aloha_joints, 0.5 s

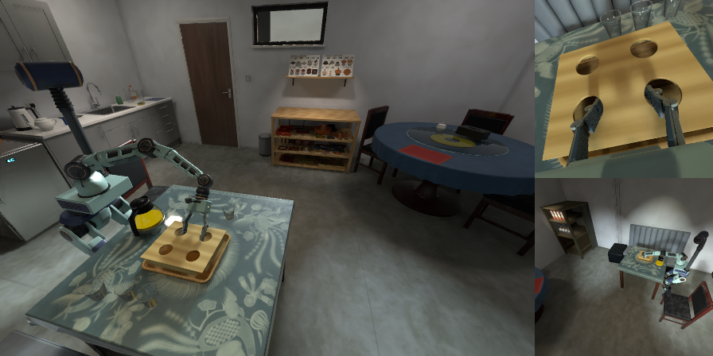R joints -28 74 -44 58 -2 63 -79, 671 -97 825, -1 -70 -71, -100 1 0, 87. Torso joints 309. Base. Camera 1188 -682 1579, -20 83 -52, 97 23 -1
[-0.492, 1.292, -0.764, 1.014, -0.037, 1.108, -1.373, 0.63, 0.309, 0.000, 0.000, 0.000]

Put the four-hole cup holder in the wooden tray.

[-0.486, 1.313, -0.749, 1.008, -0.033, 1.085, -1.364, 0.51, 0.309, 0.000, 0.000, 0.000]
